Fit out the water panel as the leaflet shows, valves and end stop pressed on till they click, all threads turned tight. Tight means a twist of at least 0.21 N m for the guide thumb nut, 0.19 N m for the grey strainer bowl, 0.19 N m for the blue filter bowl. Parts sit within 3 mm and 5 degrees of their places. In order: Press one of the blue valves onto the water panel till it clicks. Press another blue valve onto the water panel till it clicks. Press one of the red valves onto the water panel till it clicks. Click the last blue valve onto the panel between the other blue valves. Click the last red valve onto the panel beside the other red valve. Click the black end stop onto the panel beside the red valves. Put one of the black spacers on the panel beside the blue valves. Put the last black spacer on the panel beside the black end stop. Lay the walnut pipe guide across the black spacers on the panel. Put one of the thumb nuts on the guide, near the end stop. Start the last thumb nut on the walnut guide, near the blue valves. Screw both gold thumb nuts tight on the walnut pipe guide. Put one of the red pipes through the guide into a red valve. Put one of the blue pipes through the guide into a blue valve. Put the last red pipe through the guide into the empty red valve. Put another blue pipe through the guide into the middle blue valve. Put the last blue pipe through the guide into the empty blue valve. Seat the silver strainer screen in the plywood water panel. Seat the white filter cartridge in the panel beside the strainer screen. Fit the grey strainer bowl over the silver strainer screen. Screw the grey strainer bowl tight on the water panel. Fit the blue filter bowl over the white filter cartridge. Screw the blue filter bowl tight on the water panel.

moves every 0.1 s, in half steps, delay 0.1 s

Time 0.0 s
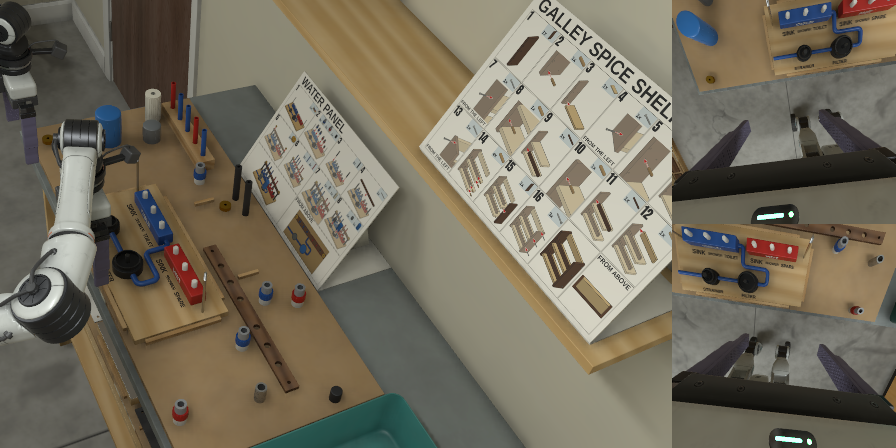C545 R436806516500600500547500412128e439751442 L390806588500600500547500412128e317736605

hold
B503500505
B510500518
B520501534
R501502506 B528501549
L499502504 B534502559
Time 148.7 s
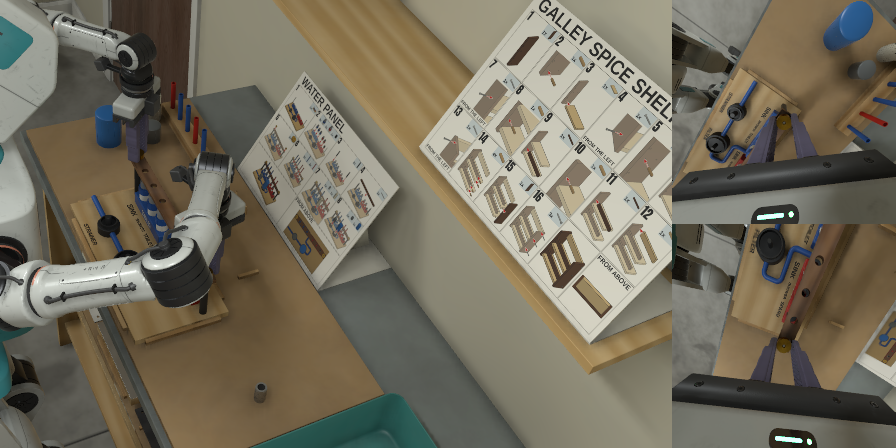C545 R488832535500600500575500566026e480750461 L442832617500600500531500595026e378780652

R500498500500542500500
R500498500500532500500
hold
hold
R500498500500504500512 L500500500500502500511
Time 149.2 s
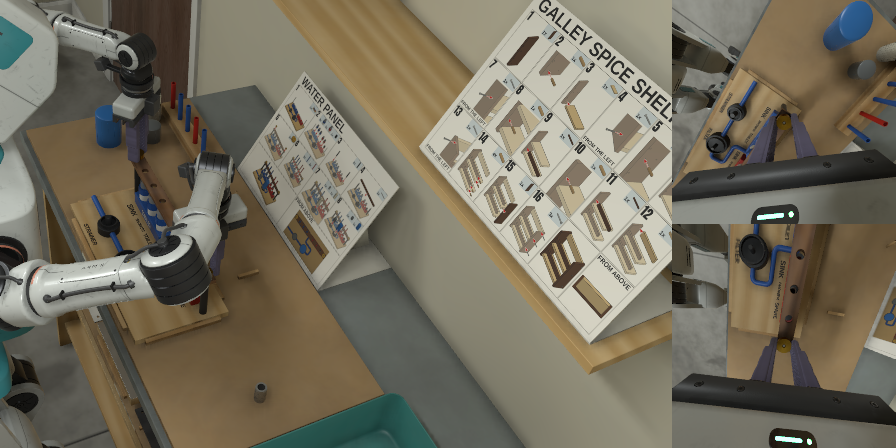C545 R487832535500600500587500550025e479749462 L442832617500600500531500595026e378780652

Le497492501
hold
hold
hold
hold
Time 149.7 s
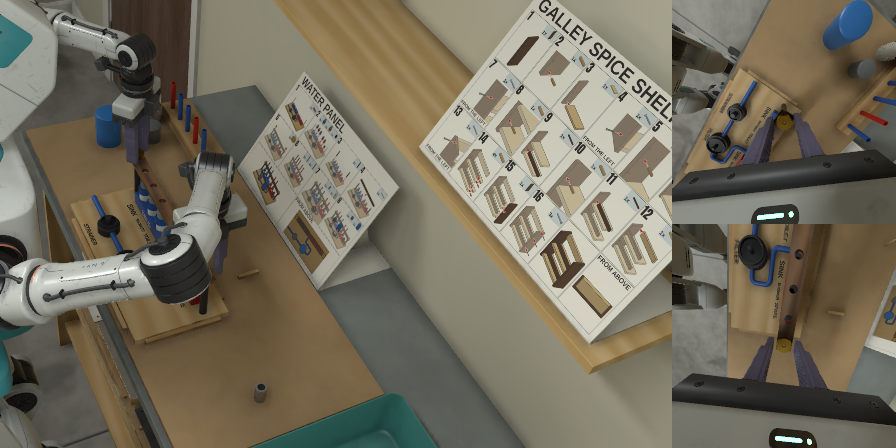C545 R488831535500600500587500549037e479749462 L442832617501600500532500595037e377779652

R500498500 L500496500
R498478499 L500476500
R498460499500492500500 L500458500500494500500
R500470500500456500500 L500470500500462500500
R500490500500418500500 L500490500500426500500
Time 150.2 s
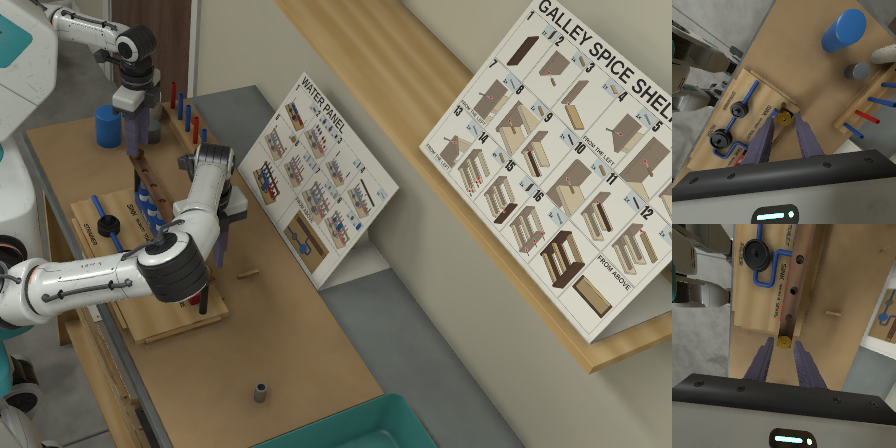C545 R487826535500600500584500555037e478747461 L442826617501600500526500597037e378777652

R502500501500402500500 L500500500499412502500
R500502500500398500500e507516499 L500500500500410500500e497490496
R500500500500398500500 L500500500500408500500
R500500500500400500500 L500500500500408500500
R500500500499400502500 L500500500500408500500
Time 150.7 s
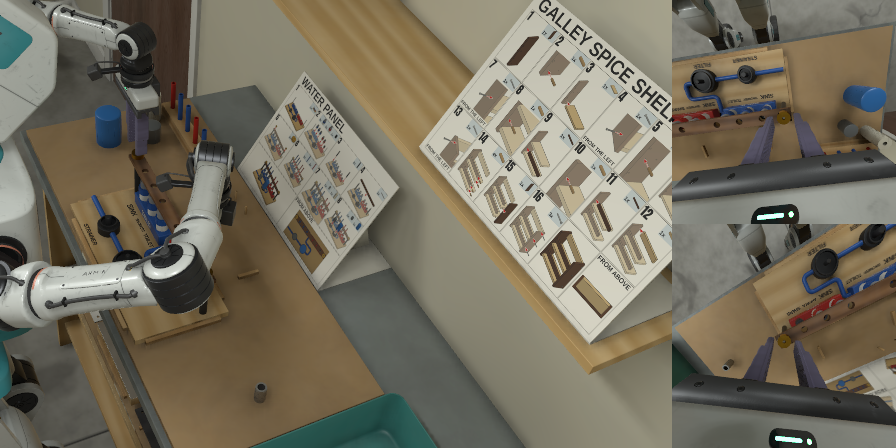C545 R487825535500600500505500600037e480752460 L442826617500600500444500583037e378775652

R500500500499398502500 L500500500500408500500e498490499
R500500500500398500500 L500500500500410500500
R500500500500400500500e504512497 L500500500500410500500
R500502500500400500500 L500500500500408500500e498492499
R500500500500398500500 L503498504500414500500
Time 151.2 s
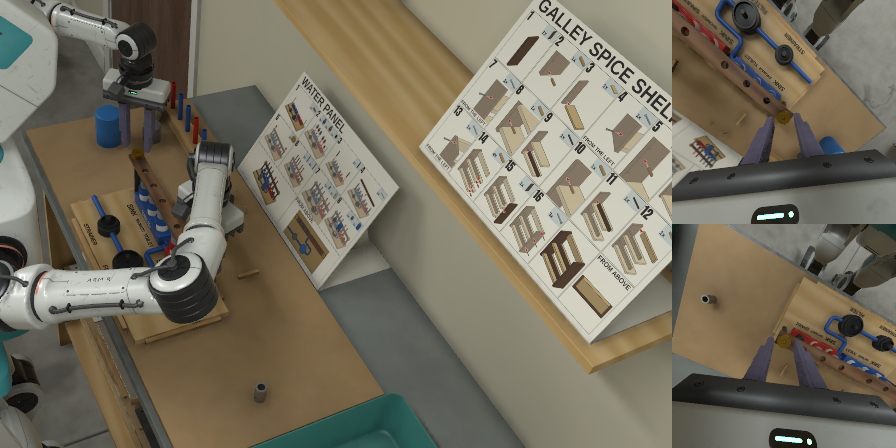C545 R487826535500600500420501560037e483757460 L442826617500600500401500510037e377774651

R500500500499398502500 L511490517500440500500
R500500500499400502500 L521486534500464500500
R500500500499400502500e504512497 L531488553500472500500
R500500500500398500500 L540492565500468500500
R500500500500398500500 L542498570500466500500e517494493
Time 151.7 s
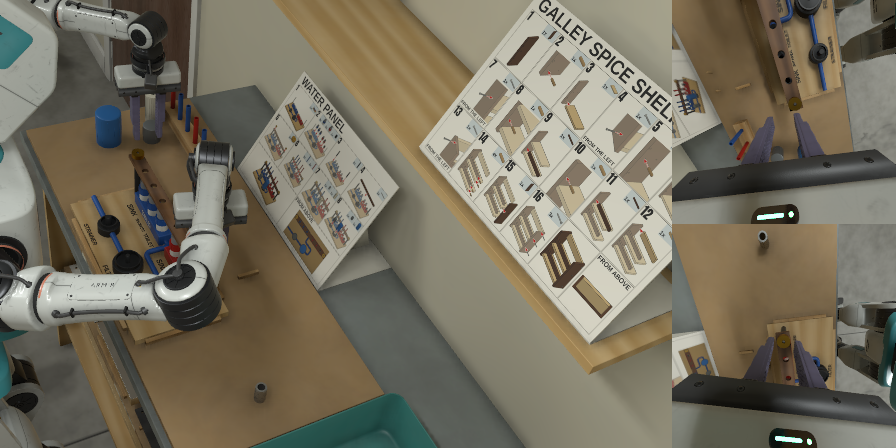C545 R487825535501600500409501458037e484762460 L449823628500600500409500459037e379772651

R500502500499400502500 L542502570500466500500e518492492
R500500500499400502500 L544504571501464498500
R502500496499404502511e503510499 L543506573503464499500
R513494484500434500500 L544508571503466499500
R521490468500464500500 L545512569501466498500
